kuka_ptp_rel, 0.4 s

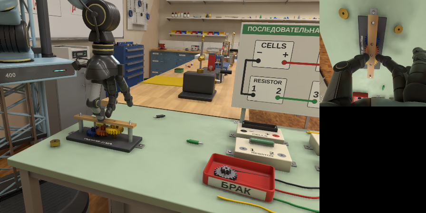R joints 27 36 39 112 -33 44 -80, 661 35 911, -1 0 -100, -37 93 0, 15, tips 0 -21 176, 30 112 167, 0 18 178, -30 113 167. Torso joints 475. Camera 1235 -385 1148, -62 73 -29, 76 65 3

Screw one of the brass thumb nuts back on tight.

PTP_REL {A1 -0.68, A2 -2.96, A3 -0.69, A4 1.38, A5 3.24, A6 0.04, A7 6.21}
GRIP(34.9)
SET_thumb({thumb_x 0.0, thumb_y -1.2, thumb_z 0.3})
SET_index({index_x 0.0, index_y 4.6, index_z -4.7})
SET_middle({middle_x 0.0, middle_y 2.1, middle_z 0.2})
SET_ring({ring_x 0.0, ring_y 4.4, ring_z -4.4})
